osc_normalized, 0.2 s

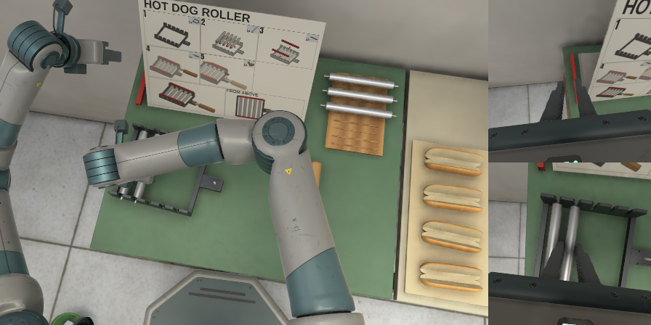R 485 200 878, 30 -4 -95, -13 -99 0, 26. L 706 301 1014, 47 -16 -87, -2 -99 17, 23. Base. Camera 208 -88 1911, 29 4 -96, 13 -99 -1

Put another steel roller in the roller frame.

[0.000, 0.000, 0.000, 0.000, 0.000, 0.000, 0.60, 0.000, 0.000, 0.000, 0.000, 0.000, 0.000, 0.64, 0.000, 0.000, 0.000]
